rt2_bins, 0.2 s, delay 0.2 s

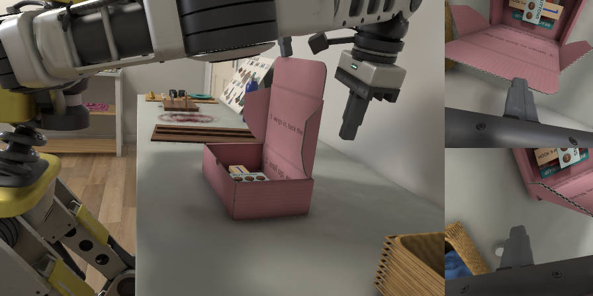R 528 -238 975, -2 18 -98, 6 98 18, 0. L 498 9 1092, 23 -22 -95, -10 96 -24, 0. Base. Camera 215 -724 1098, 20 93 -30, 98 -18 8

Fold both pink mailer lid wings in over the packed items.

0 128 128 128 128 128 128 255 114 127 123 128 128 128 255 128 128 128
